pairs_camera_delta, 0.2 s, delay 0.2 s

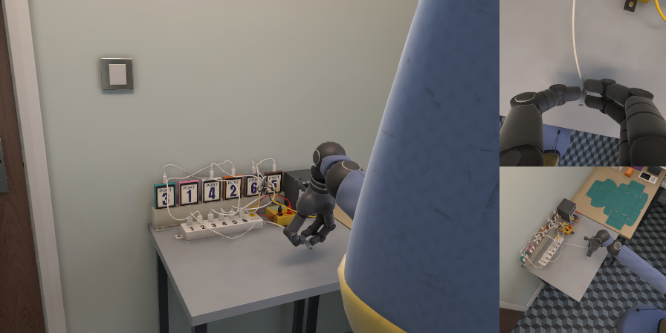R 147 201 1143, -16 85 51, 83 -16 53, 3, tips 0 -13 158, 15 10 158, -15 14 160. Base. Camera 602, 4 -95 -31

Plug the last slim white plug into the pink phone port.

position x=-63 y=-40 z=-1 rotation rx=+13.7 ry=-5.0 rz=+6.5 grip=-3 thumb thumb_x=+0 thumb_y=+8 thumb_z=-5 index index_x=+0 index_y=-4 index_z=-2 middle middle_x=+0 middle_y=-10 middle_z=-4 | base forward=+0 left=+0 turn_left=+0.0
